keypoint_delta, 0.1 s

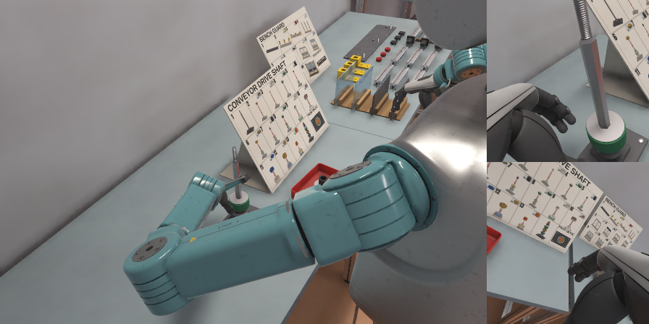R 430 631 984, 0 100 0, -54 0 84, 96, tips 15 -12 123, 21 106 124, 4 106 125. L -97 743 786, 33 92 23, 55 2 -84, 47, tips 15 -16 124, 24 -79 126, 6 -78 126. Base. Camera 844, -4 61 79, 100 6 0

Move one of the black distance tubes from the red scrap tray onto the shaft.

R500500500 L516490476499500503505501495t500498500i500504500m501503500 B500500500
